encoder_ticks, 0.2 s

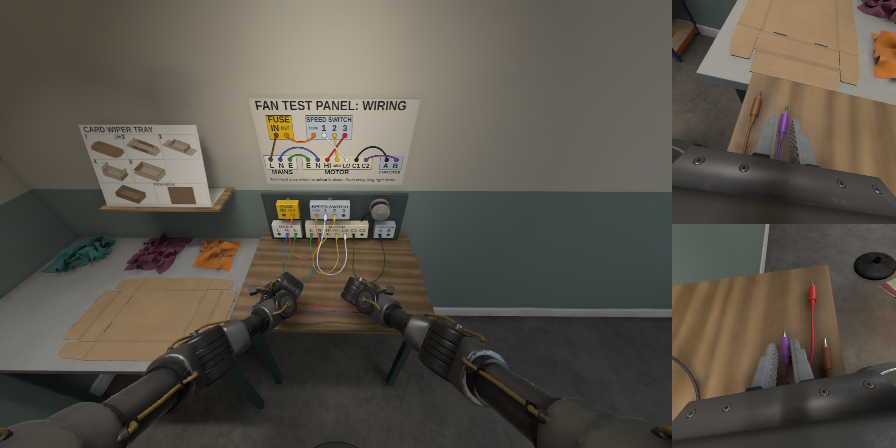R joints 40 0 -63 46 1 -97 -55, 573 -205 867, 13 -70 -71, -98 -17 0, 19. L joints 38 6 -61 45 33 -96 -82, 567 301 867, 1 71 -71, 100 -1 0, 18. Torso joints 937. Base. Head 0 40. Camera 135 0 1643, 77 0 -64, 0 -100 0
2499,2053,1331,2569,2064,948,1425,19,2475,2118,1355,2562,2422,952,1117,18,937,0,0,2048,2048,2504

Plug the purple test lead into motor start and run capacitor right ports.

2500,2051,1330,2561,2064,954,1426,19,2475,2114,1360,2552,2418,961,1119,18,937,0,0,2048,2048,2504
